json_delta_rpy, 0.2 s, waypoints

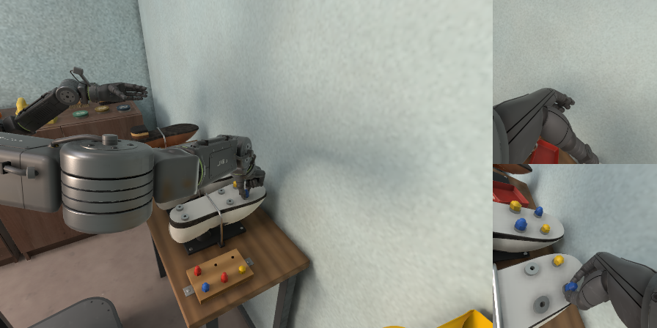R 606 -280 134, -2 -2 -100, 91 42 -2, 3, tips 12 28 104, 13 52 105, 5 37 57, -8 34 52, -17 33 47. L 497 202 301, 51 -85 -9, -86 -52 2, 81, tips 13 10 103, 18 -89 104, 3 -89 105, -11 -90 102, -24 -88 86. Base. Camera 238 -736 592, 53 66 -53, 79 -61 3

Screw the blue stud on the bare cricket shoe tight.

{"right": {"position": {"x": 0.5, "y": 0.9, "z": 0.1}, "rotation": {"roll": 0.6, "pitch": -0.6, "yaw": -32.0}, "grip": 0.00, "thumb": {"thumb_x": 2.7, "thumb_y": 14.8, "thumb_z": -5.2}, "index": {"index_x": 2.7, "index_y": -16.4, "index_z": -6.0}, "middle": {"middle_x": 0.0, "middle_y": -0.1, "middle_z": -1.1}, "ring": {"ring_x": 0.0, "ring_y": 0.1, "ring_z": -1.4}, "little": {"little_x": 0.0, "little_y": 0.1, "little_z": -1.8}}, "left": {"position": {"x": 0.2, "y": -0.1, "z": 0.0}, "rotation": {"roll": 0.0, "pitch": -0.1, "yaw": 0.0}}, "base": {"forward": -0.1, "left": -0.1, "turn_left": 0.0}}
